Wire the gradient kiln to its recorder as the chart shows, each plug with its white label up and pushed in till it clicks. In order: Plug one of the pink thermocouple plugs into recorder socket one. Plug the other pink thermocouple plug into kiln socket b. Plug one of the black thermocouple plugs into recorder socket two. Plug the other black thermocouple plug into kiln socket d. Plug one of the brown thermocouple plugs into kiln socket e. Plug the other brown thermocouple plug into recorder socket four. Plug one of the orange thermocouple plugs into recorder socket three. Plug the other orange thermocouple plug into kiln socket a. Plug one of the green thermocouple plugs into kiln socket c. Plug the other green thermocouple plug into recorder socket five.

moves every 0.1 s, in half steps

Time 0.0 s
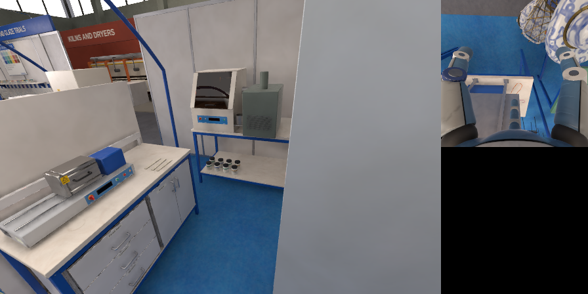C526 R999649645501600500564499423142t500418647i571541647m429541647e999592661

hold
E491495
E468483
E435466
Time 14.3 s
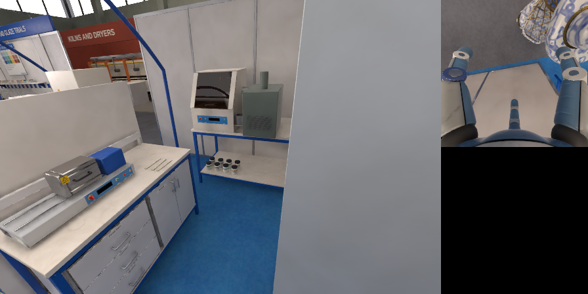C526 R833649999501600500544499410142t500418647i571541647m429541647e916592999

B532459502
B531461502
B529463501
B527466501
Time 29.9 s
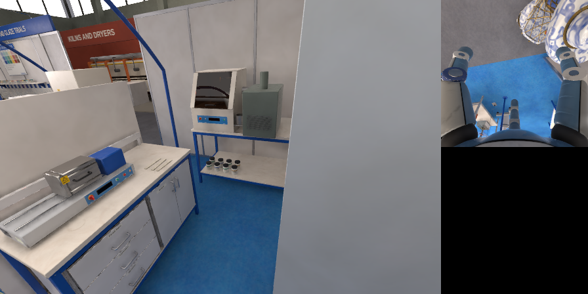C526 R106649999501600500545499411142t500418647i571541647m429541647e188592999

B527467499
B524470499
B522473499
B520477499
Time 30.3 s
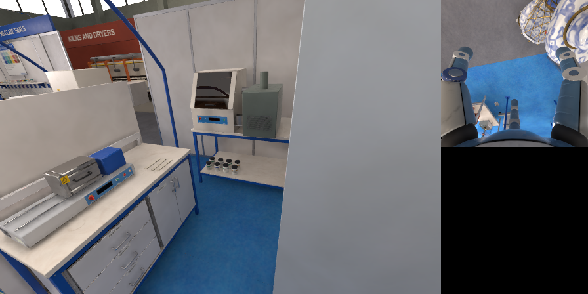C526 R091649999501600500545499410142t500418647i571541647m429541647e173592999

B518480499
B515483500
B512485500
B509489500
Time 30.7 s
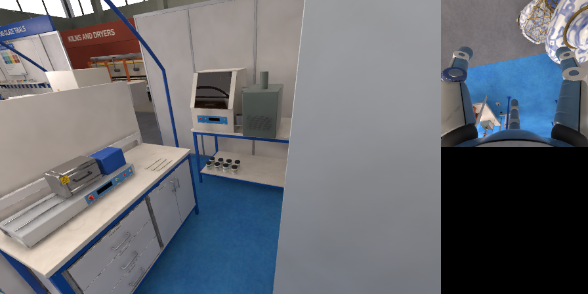C526 R083649999501600500544499410142t500418647i571541647m429541647e164592999

B506492500
B504496500
hold
B503500499
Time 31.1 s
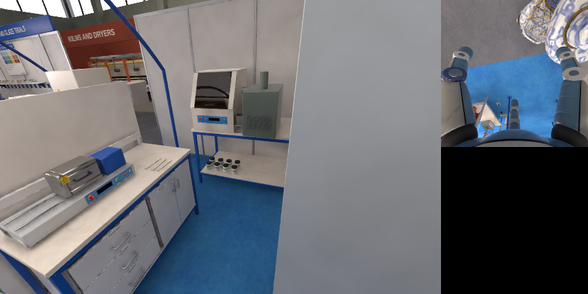C526 R081649999501600500544499410142t500418647i571541647m429541647e161592999

B507500499
B512500498
B517501498
B521501498
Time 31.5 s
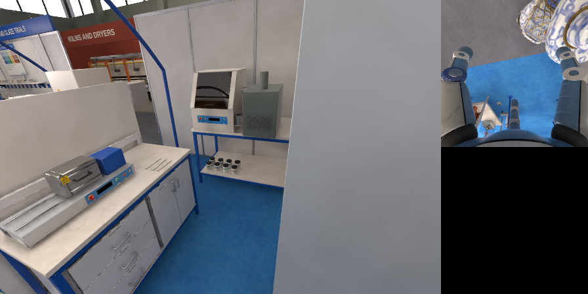C526 R076649999501600500544499410142t500418647i571541647m429541647e157592999

B525501497
B529501496
B533501496
B537501496
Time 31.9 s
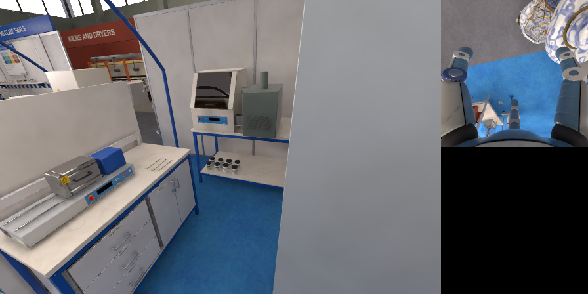C526 R065649999501600500543499410142t500418647i571541647m429541647e147592999

B541501496
B543501495
B546502495
B548502494
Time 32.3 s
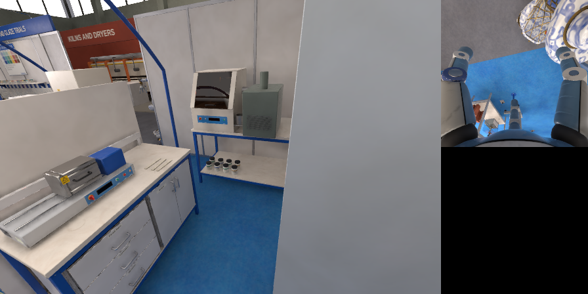C526 R048649999501600500542499409142t500418647i571541647m429541647e131592999

B551501494
B552501494
B553502494
B554502494
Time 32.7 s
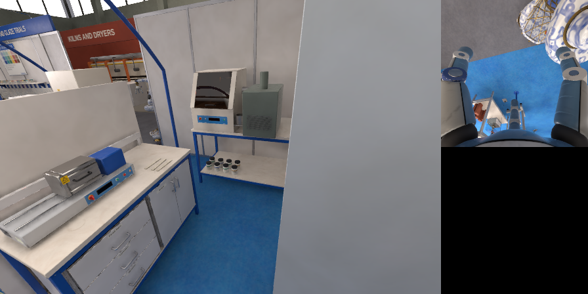C526 R031649999501600500540499408142t500418647i571541647m429541647e111592999

B555501494
B555501494
B554501494
B554502494
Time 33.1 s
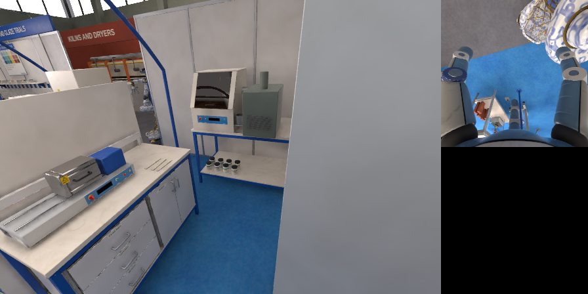C526 R008649999501600500538499408142t500418647i571541647m429541647e091592999

B553502494
B551501494
B549501494
B547501494
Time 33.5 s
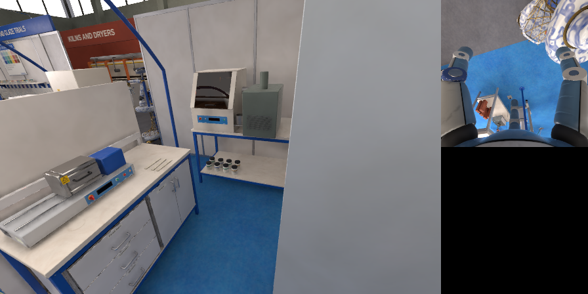C526 R000649999501600500537499407142t500418647i571541647m429541647e071592999

B545502495
B542501496
B538501496
B535501496
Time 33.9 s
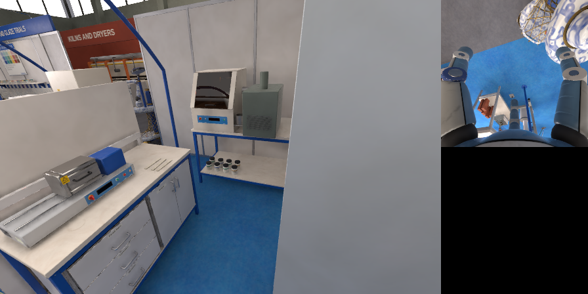C526 R000649999501600500535499407142t500418647i571541647m429541647e055592999

B531501496
B527501497
B523501497
B518501498
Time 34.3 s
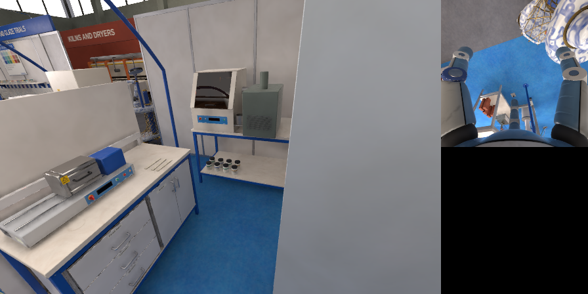C526 R000649999501600500535499406142t500418647i571541647m429541647e044592999

B514500498
B510500499
hold
hold
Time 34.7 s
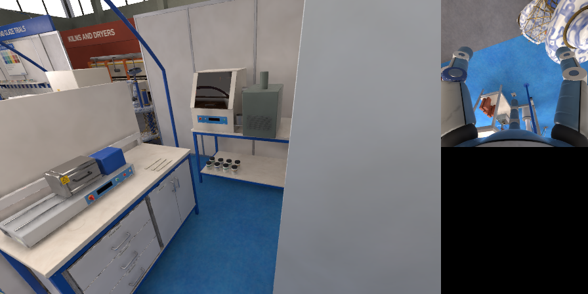C526 R000649999501600500534499406142t500418647i571541647m429541647e040592999

hold
hold
hold
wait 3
E502500
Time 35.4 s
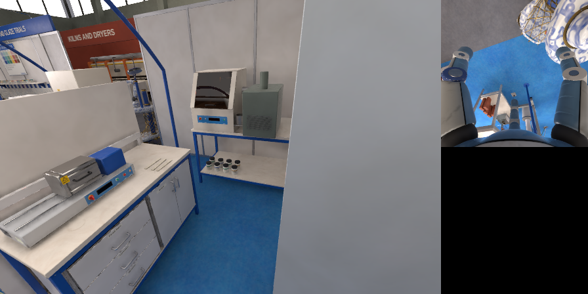C526 R000649999501600500534499406142t500418647i571541647m429541647e040592999

E514500
E537501
E566502
E596504
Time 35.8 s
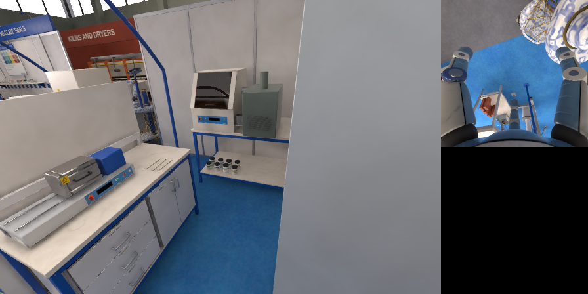C526 R000649999501600500534499406142t500418647i571541647m429541647e040592999

E623505
E644506
E660506
E668506
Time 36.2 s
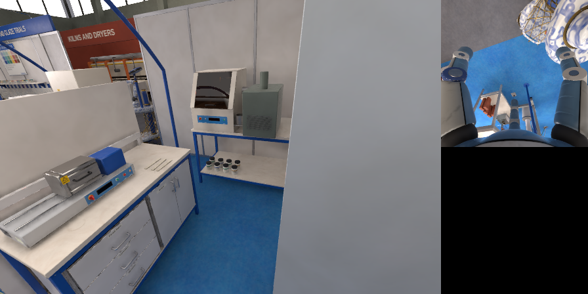C526 R000649999501600500534499406142t500418647i571541647m429541647e040592999

E669507
E662507
E648506
E627505
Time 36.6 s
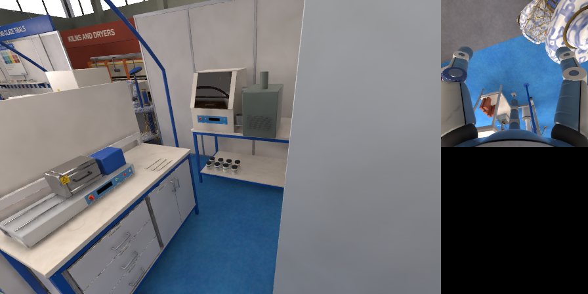C526 R000649999501600500534499406142t500418647i571541647m429541647e040592999

E601504
E571503
hold
hold
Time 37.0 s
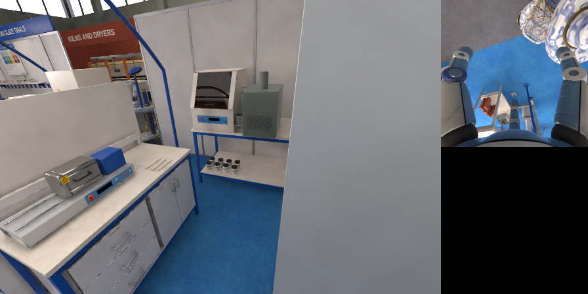C526 R000649999501600500534499406142t500418647i571541647m429541647e040592999

hold
hold
hold
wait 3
B502502500
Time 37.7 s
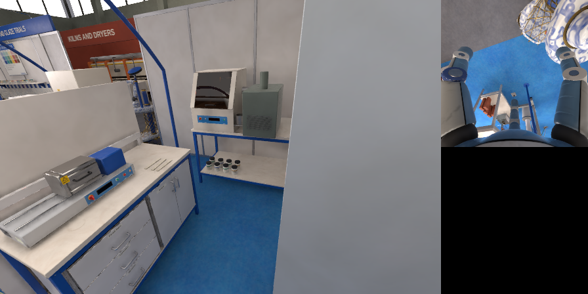C526 R000649999501600500534499406142t500418647i571541647m429541647e040592999

B504505500
B506508501
B508511501
B510514502
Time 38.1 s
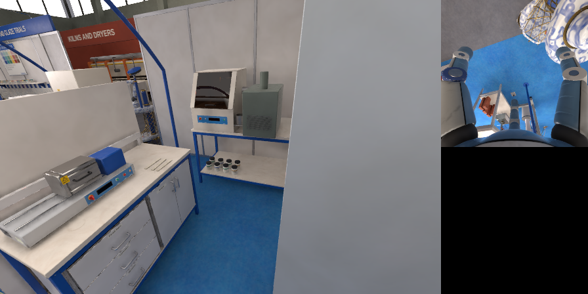C526 R000649999501600500535499406142t500418647i571541647m429541647e039592999

B513517502
B515520502
B517523502
B519526503
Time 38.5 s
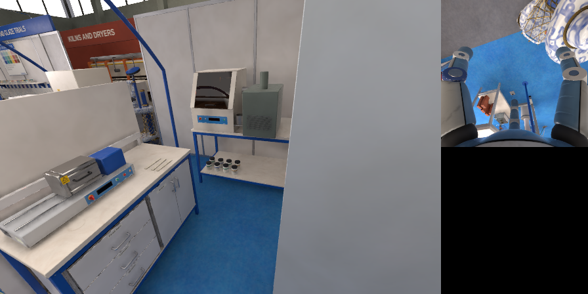C526 R000649999501600500535499406142t500418647i571541647m429541647e036592999

B522529503
B524531503
B526534503
B528537504
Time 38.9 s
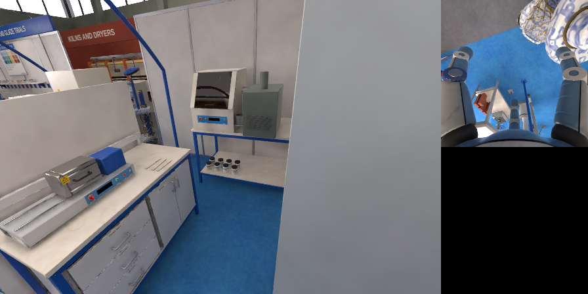C526 R000649999501600500536499407142t500418647i571541647m429541647e031592999

B529540504
B531542504
B533544504
B535546505
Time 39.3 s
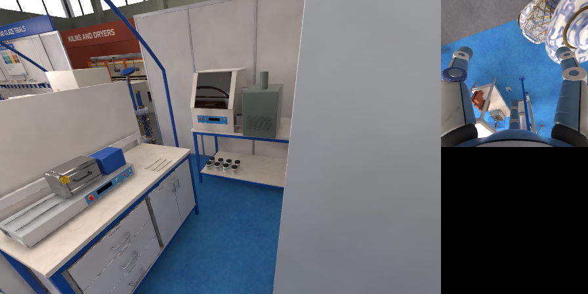C526 R000649999501600500537499407142t500418647i571541647m429541647e025592999

B536548505
B537550505
B539552505
B540553505
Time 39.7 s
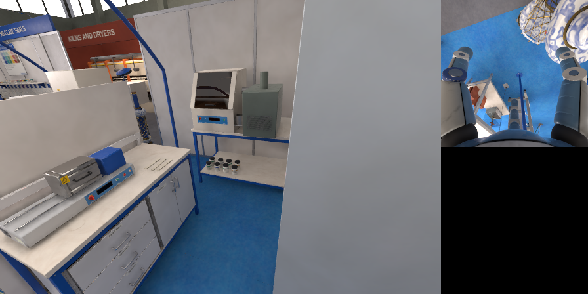C526 R000649999501600500539499408142t500418647i571541647m429541647e018592999

B541555505
B542557506
B543558506
B544559506
